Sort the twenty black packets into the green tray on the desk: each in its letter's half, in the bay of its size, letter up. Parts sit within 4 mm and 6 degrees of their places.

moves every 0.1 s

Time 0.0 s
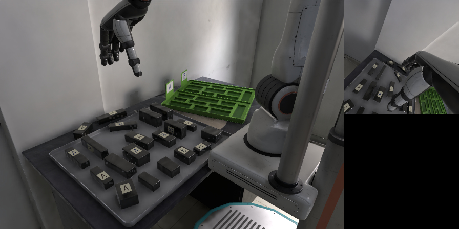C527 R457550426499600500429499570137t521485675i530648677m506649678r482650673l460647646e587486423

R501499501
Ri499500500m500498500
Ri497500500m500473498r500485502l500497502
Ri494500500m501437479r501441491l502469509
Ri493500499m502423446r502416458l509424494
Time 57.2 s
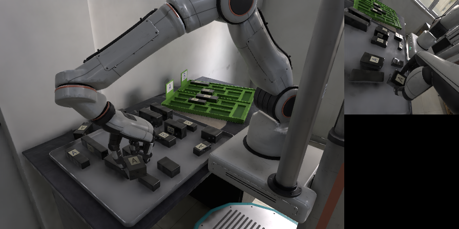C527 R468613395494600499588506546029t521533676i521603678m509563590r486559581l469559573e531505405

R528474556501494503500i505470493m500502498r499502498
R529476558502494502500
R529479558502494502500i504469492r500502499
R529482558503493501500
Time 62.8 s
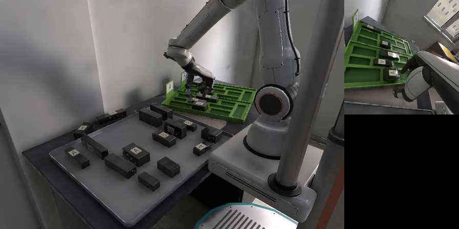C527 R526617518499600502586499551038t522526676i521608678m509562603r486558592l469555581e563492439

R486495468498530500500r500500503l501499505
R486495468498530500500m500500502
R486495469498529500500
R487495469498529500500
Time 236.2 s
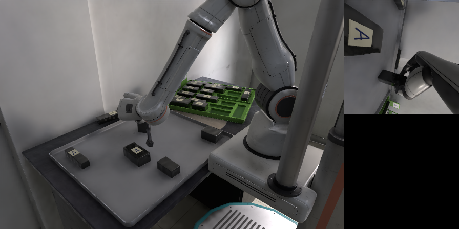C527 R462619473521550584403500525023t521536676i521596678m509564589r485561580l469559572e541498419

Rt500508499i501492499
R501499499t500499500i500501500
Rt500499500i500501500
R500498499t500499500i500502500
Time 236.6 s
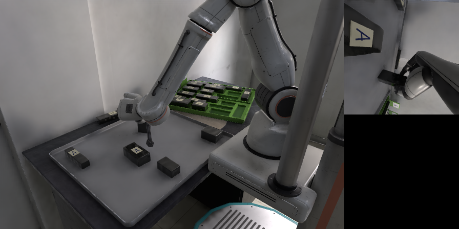C527 R463618473521550584403500525026t521534677i521598678m509564589r485561580l469559572e541498419

R500498499t500498500i500502500
R500496497t500495500i500505500m500499502r500499502l500499502
R500492494t500493500i500507500m500499508r500500505
R498485489499500500500m500497511r500499506l501497507
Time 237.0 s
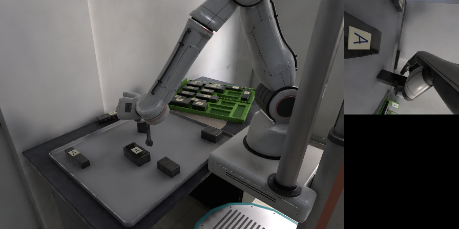C527 R462616471521550584403500525034t520529677i521605678m509563594r485561583l468558574e543497418

R497479486497500500500t501497500m500498510r500499504l501499504
R499476491492500502500i501500500m499500508r501496506l501498508
R500473499485501504500r500498506
R503473508478501505500r500499506l501499506
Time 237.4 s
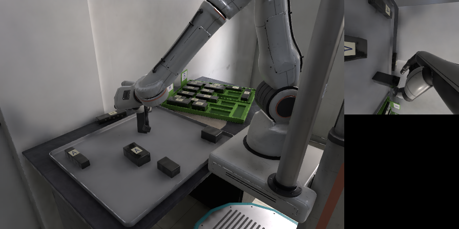C527 R461607468519563575403501525036t521527677i522606678m509562604r486557590l469556583e554492420

R504472514474500506500m500500502r500500503
R505477515476500506500r500500502
R504480513480501506500
R503483512482501506500r500500501
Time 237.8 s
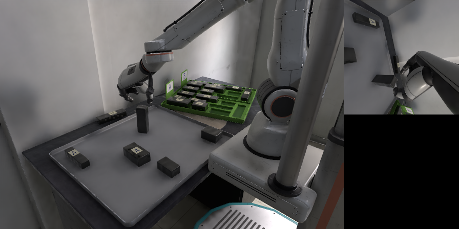C527 R463599472514585550403501525036t521527677i522606678m509562605r486558593l470556585e574489423

R503485511484500505500
R503486510485500504500
R503488509486501504500
R503489509487501504500
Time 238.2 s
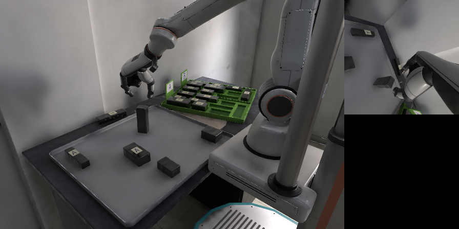C527 R463594475508595531403500525036t521527677i522606678m509562606r486557593l470556585e580488422

R504490508487501503500
R503491508487500504500
R503494509486500504500
R504495510486501504500
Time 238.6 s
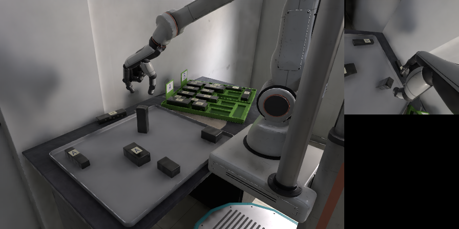C527 R464591478504599514403500525036t522527677i522606678m509562606r486557593l470556585e580488422

R503497509486501504500
R504503510482500504500
R504509512479500505500
R504515514477500506500
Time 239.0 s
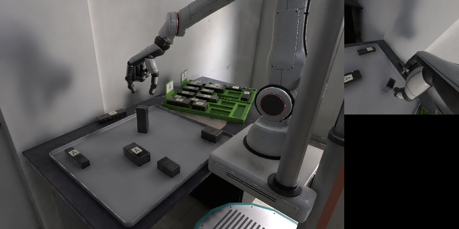C527 R465593482497599485403501525036t522527677i522606678m509562606r486557593l470556585e575489427

R505520516474501507500
R505525517472501508500
R505527518471501508500
R506527517471501508500
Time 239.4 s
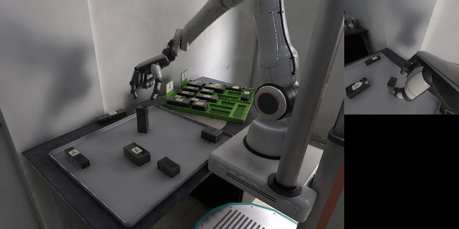C527 R466602487487584448403500525036t522527677i522606678m509562606r486557593l470556585e562493445

R506528516471500508500
R506528514472500507500
R505529512472501506500
R504530509475501506500
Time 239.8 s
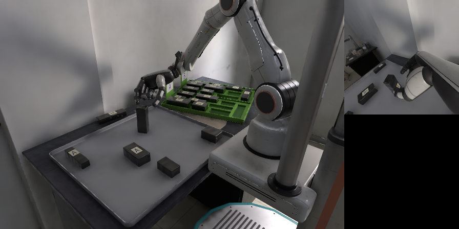C527 R468613492479555419403500525036t522527677i522606678m509562606r486557593l470556585e553508471

R503529502481500505500
R501524496488500503500
R500516494494500501500
R500509494
